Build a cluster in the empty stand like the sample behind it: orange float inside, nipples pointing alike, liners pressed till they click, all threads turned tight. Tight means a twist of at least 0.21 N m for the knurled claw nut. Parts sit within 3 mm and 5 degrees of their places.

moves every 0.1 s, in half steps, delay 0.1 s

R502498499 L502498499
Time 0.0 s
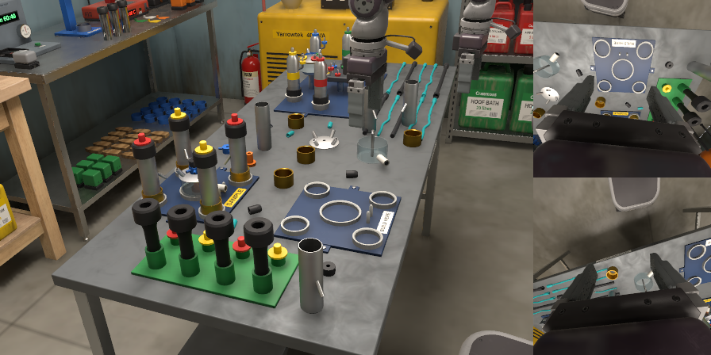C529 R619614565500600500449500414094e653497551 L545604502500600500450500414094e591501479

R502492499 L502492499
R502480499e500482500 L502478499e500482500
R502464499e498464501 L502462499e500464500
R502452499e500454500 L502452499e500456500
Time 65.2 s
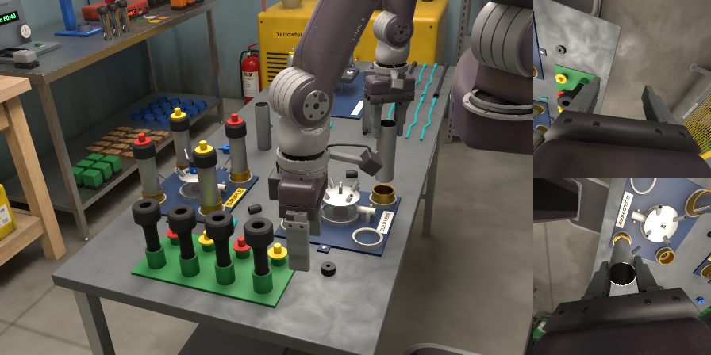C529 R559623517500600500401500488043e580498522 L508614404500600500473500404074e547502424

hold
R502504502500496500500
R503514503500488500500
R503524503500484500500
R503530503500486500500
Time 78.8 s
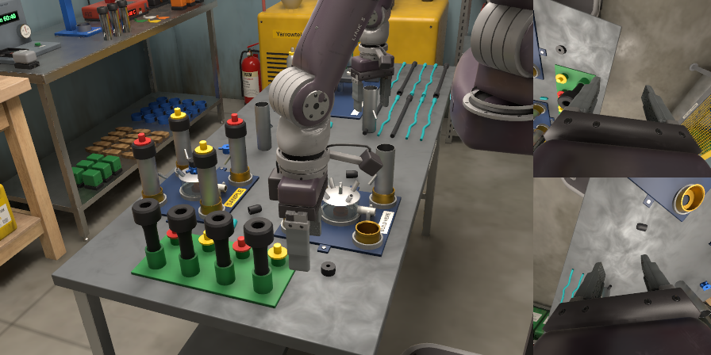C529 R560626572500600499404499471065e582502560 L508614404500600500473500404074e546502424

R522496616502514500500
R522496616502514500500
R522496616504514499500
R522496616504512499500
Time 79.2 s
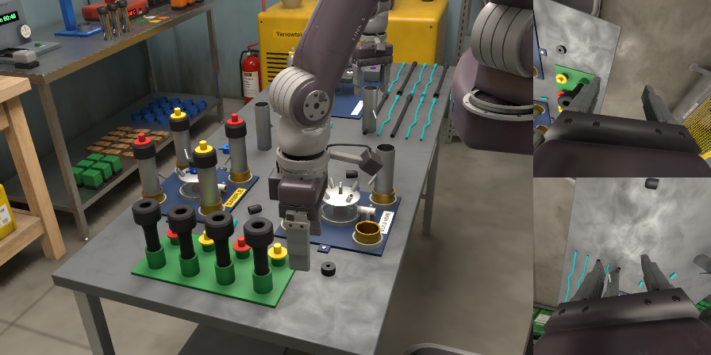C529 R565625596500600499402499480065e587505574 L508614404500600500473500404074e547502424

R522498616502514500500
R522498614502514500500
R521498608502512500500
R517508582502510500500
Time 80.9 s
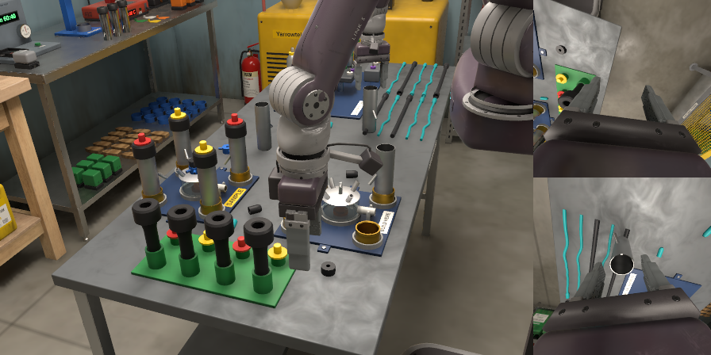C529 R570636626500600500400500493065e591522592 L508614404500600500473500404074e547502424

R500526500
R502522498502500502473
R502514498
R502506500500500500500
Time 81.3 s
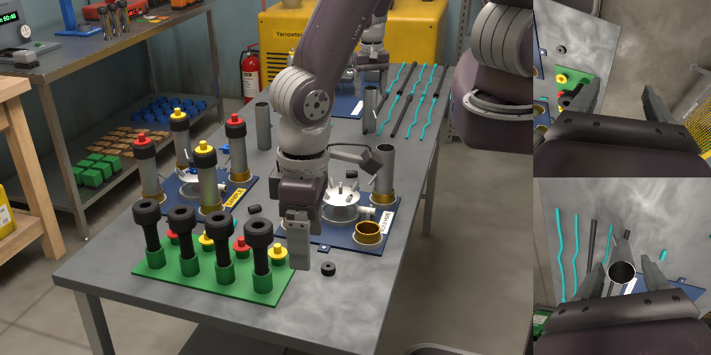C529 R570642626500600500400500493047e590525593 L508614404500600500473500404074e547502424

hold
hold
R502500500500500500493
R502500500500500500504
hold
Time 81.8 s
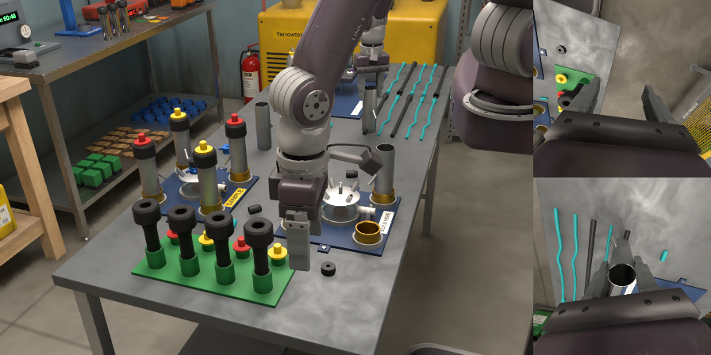C529 R570642626500600500400500493043e590526593 L508614404500600500473500404074e546502424

hold
R502476500
R501450496500498500500
R500430484500494500500
R499426469500486500500
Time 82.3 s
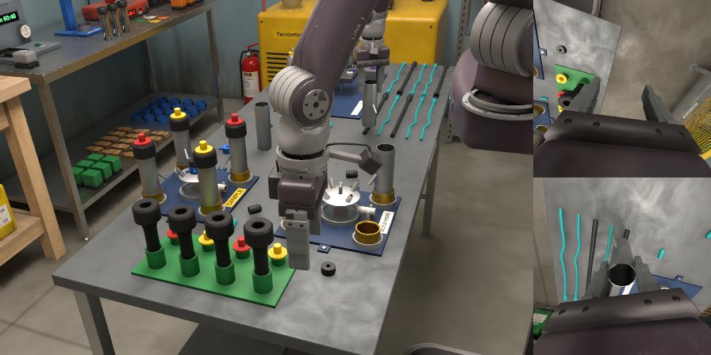C529 R570634625500600500400500491043e591518590 L508614404500600500473500404074e547502424

R497440458500474500500
R493460450500466500500
R491472445500462500500
R491478443498462500500
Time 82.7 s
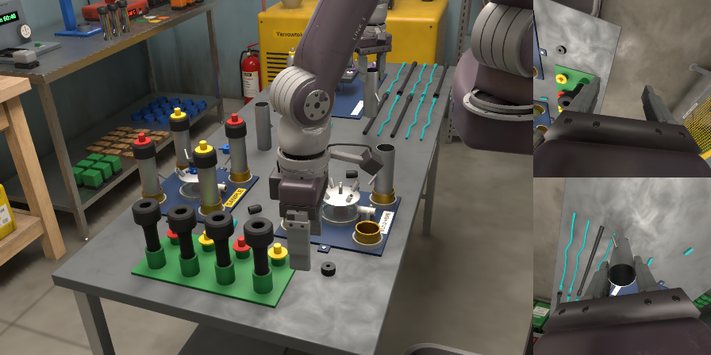C529 R568624615500600501405500468043e591508582 L508614404500600500473500404074e547502424

R493480440498462500500
R492478438500462500500
R492478438500462500500
R492478438498462498500
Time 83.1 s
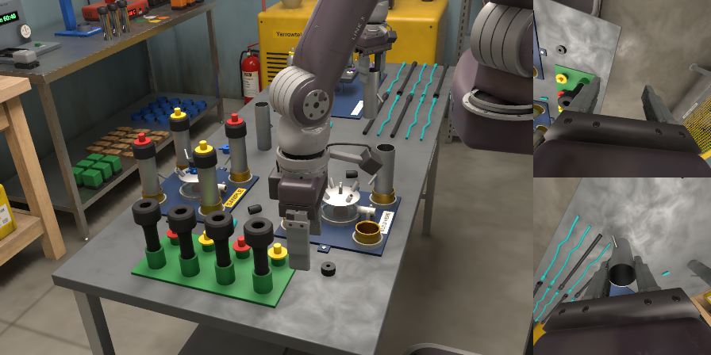C529 R566621602500600501418500443043e590503574 L508614404500600500473500404074e547502424

R493478440498462500500
R492480438500462500500
R492480438500460500500
R491478441500460500500
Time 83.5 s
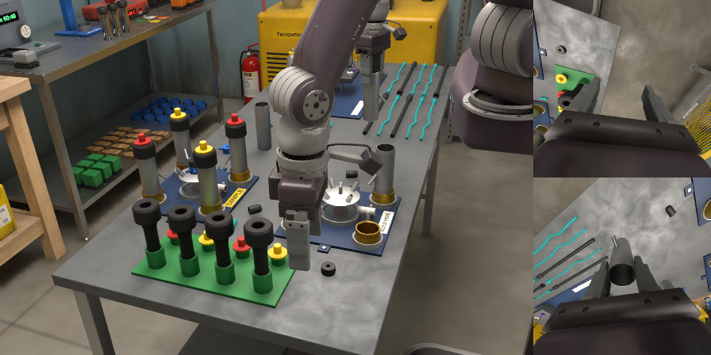C529 R564617589500600501437500422043e590498566 L508614404500600500473500404074e547502424

R491478441498462500500
R493480440498462500500
R493480440500462500500
R493478440500462500500
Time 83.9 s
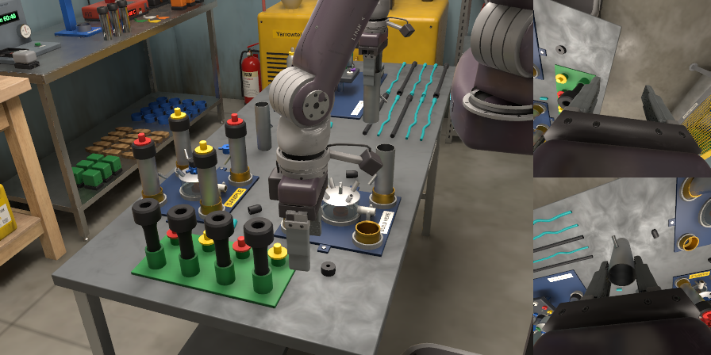C529 R561613576500600501461501408043e590493557 L508614404500600500473500404074e547502424

R493478440498462500500
R493478440498462500500
R493480440500462500500
R491478441500462500500
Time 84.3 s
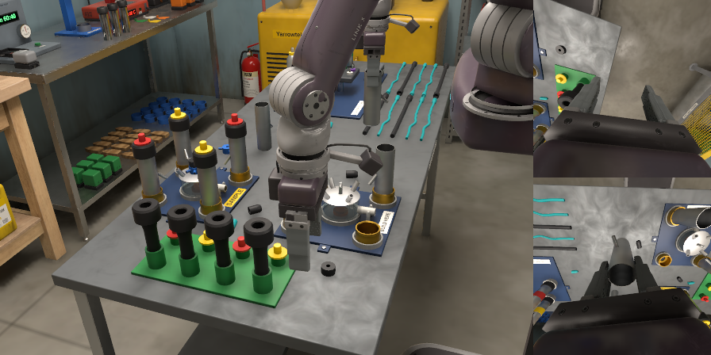C529 R559609563500600501489501401043e591490549 L508614404500600500473500404074e547502424

R493478440498460500500
R493478440498460500500
R493480440500462500500
R493478440500462500500
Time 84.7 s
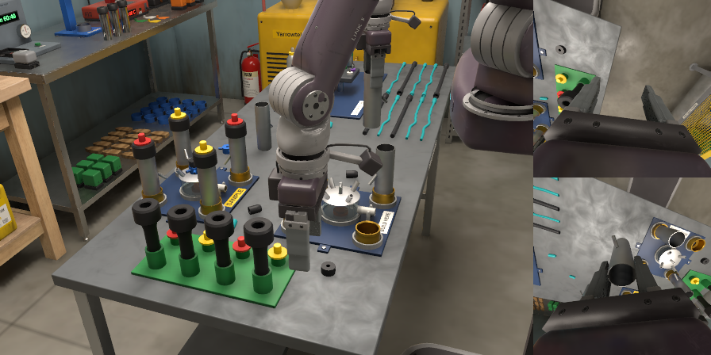C529 R557605550500600501517501402043e593487542 L508614404500600500473500404074e547502424

R493478440498462500500
R491480441498462500500
R491482441498460500500
R491486441498460500500
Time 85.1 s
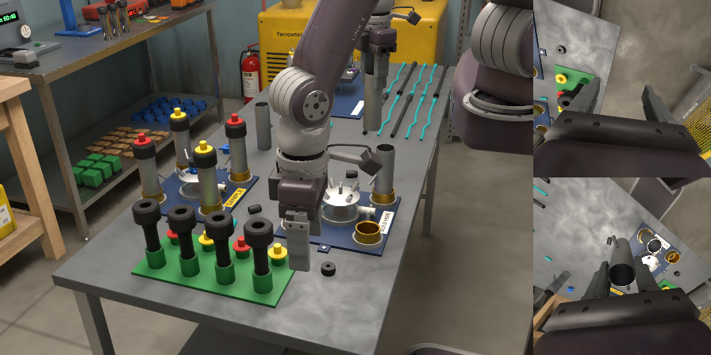C529 R554601537500600501545500411043e594485535 L508614404500600500473500404074e547502424

R491490441498462500500
R493492440500462500500
R493494440500462500500
R491496443498462500500
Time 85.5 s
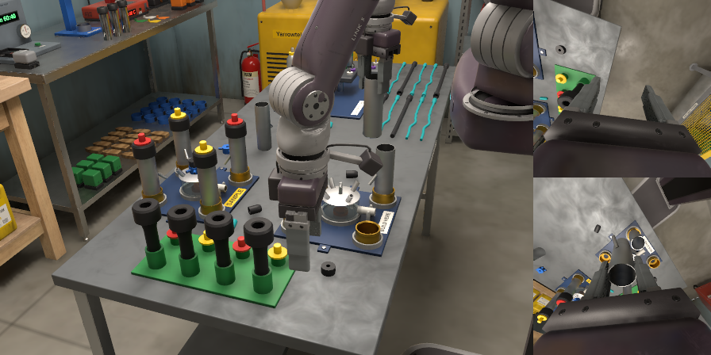C529 R552600524500600501568501427043e594486529 L508614404500600500473500404074e547502424

R491496443498462500500
R491496441498462500500
R491496441498462500500
R493500440498462500500
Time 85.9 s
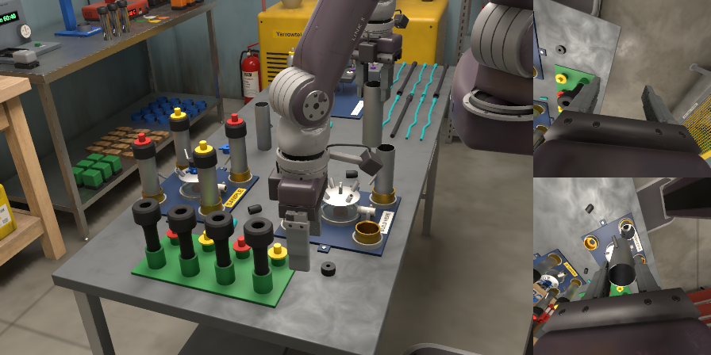C529 R550600511500600500586500449043e591487524 L508614404500600500473500404074e547502424

R491504443500462502500
R491512443500462502500
R491524441498462500500
R490538439498460500500
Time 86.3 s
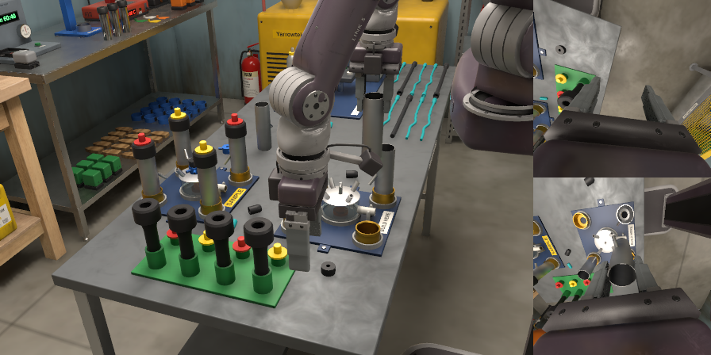C529 R548603499500600501597500475043e588491516 L508614404500600500473500404074e547502424

R490546439498460500500
R491550441498462500500
R491550441498462500500
R493552444500464500500
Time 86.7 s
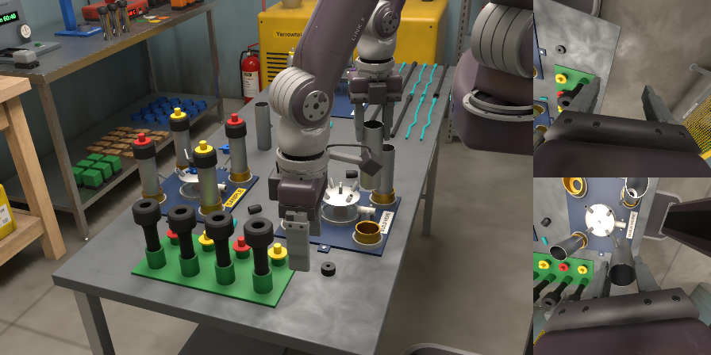C529 R545614486500600500600499504043e581500507 L508614404500600500473500404074e547502424

R495546460500474502500
R497538478498486502500
R500520490
R502506498
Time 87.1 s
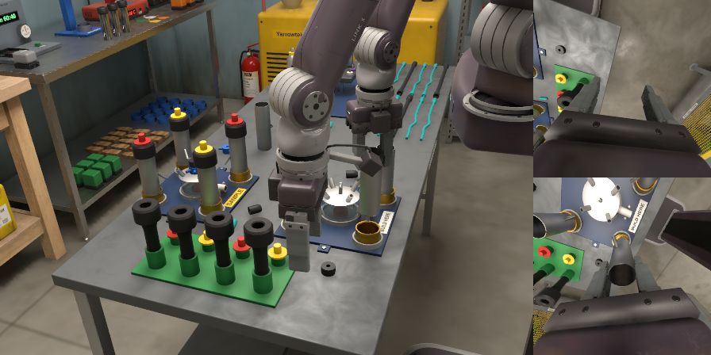C529 R544623480500600500599500516043e577507501 L508614404500600500473500404074e547502424

hold
hold
R502498502
R502510500500506500500
R500524500500514500500
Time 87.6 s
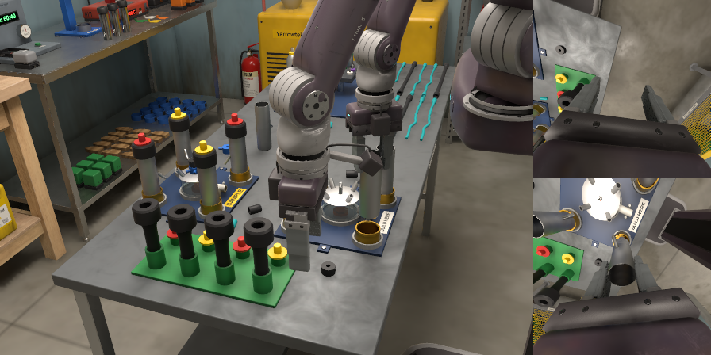C529 R544623480500600500599500516043e577508501 L508614404500600500473500404074e547502424

R500532500500516500500
R500532500500512500500
R502530500
R504524499
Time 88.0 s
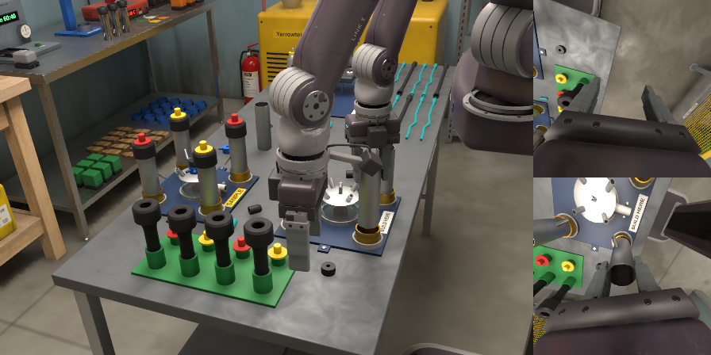C529 R544631479500600501600500506043e574514499 L508614404500600500473500404074e547502424

R502512502
hold
R502496502
hold
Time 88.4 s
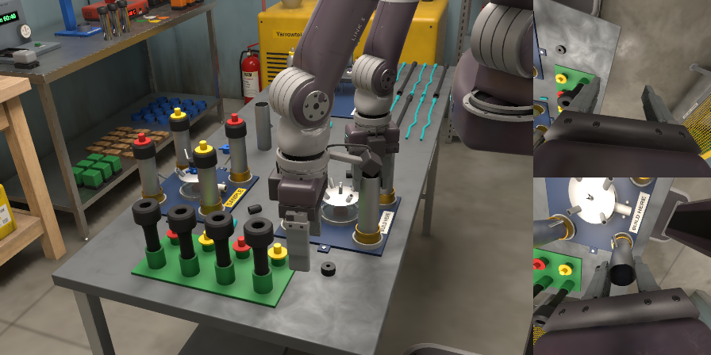C529 R544634479500600500600500506043e573515499 L508614404500600500473500404074e547502424

R502498502
R502508502
R502520502
R502522500
R502518500500502500516
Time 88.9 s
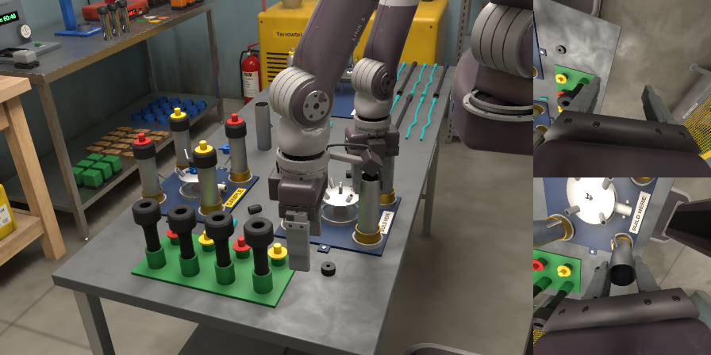C529 R544637479500600501600500506043e572518498 L508614404500600500473500404074e547502424

R504510501
R504504501
R502500502
hold
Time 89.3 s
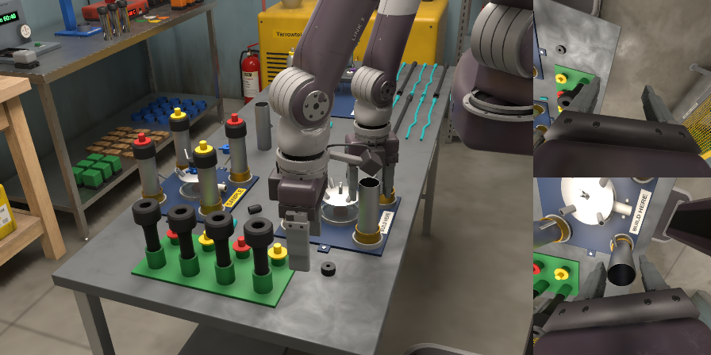C529 R544639479500600501600500505059e571519497 L508614404500600500473500404074e547502424

hold
hold
R502474502
R503446505
R502430528500502500500
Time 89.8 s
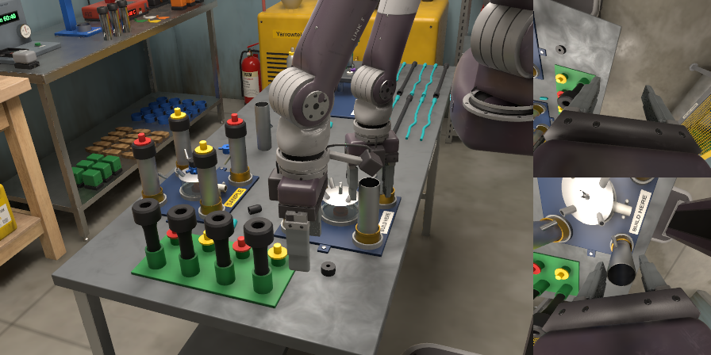C529 R544636479500600500600500505059e573515499 L508614404500600500473500404074e547502424

R500428555500506500500
R499454584500510500500
R497484605500512500500
R496498616500514500500
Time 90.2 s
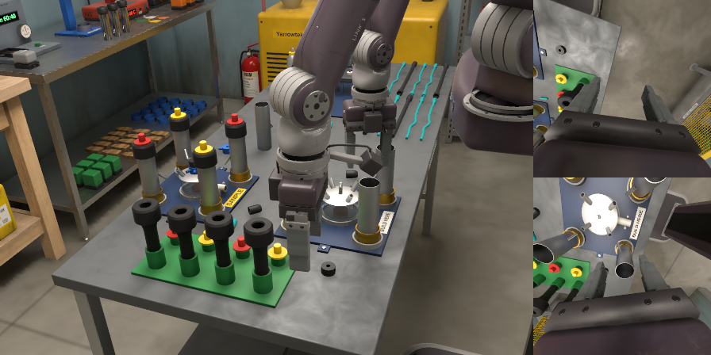C529 R543624493500600500600500500059e575505510 L508614404500600500473500404074e547502424

R496500618502514500500
R498500615502514500500
R498500615502514500503
R496500618502514500500
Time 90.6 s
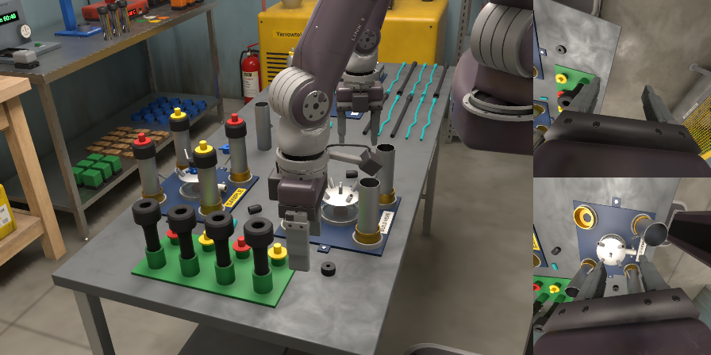C529 R542624517500600499599500490060e573503525 L508614404500600500473500404074e547502424

R496500618502514502500
R496500616502514502500
R498500615502514500500
R498500617502516500500
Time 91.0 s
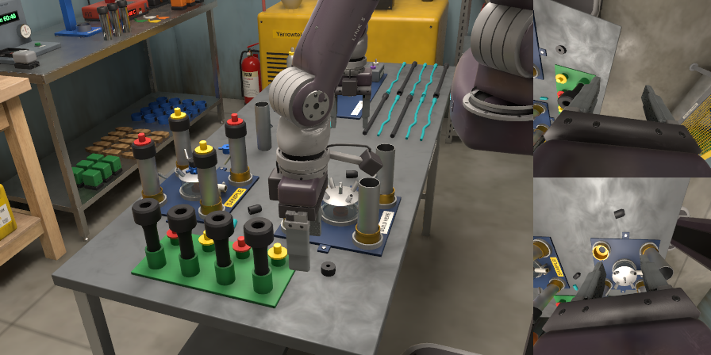C529 R541624541500600499598500480062e572504541 L508614404500600500473500404074e547502424

R496500616502514500500
R496500618502514500500
R498500617502514500500
R496500618502514502500
